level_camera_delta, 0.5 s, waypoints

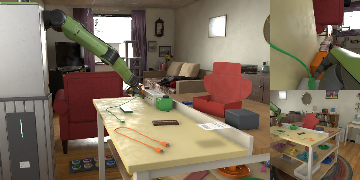R 54 339 1780, 71 67 24, -34 1 94, 19, tips 16 23 124, 15 71 126, 7 43 70, -10 40 62. Base. Camera 387, 0 17 99, 100 1 0

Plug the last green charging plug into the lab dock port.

R483471494495496501501t500499500i500500500m499500504r500500504 B500500500
